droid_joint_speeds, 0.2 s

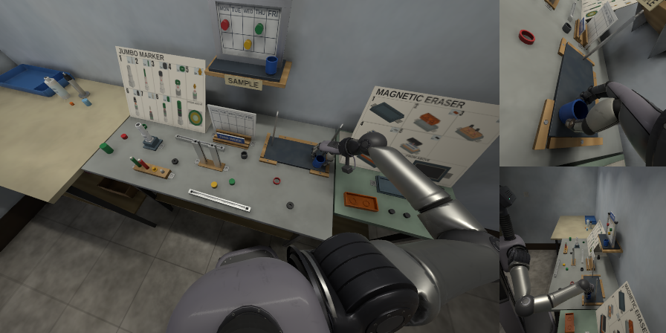R joints 145 107 29 105 -87 -53 -32, 420 -365 851, 0 0 -100, 85 53 0, 33, tips 13 15 105, 20 61 106, 5 61 106, -9 36 47. Torso joints 752. Base. Head -12 59. Camera 117 -17 1409, 51 -10 -86, -20 -98 0

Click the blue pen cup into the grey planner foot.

[0.01, -0.02, -0.02, -0.01, 0.02, 0.01, 0.00, 0.53, 0.001, -0.018, 0.001, 0.001, 0.017, 0.001, 0.000, 0.019, 0.001, 0.000, 0.000, 0.000, 0.000, 0.000, 0.000, 0.00, 0.00, 0.00]
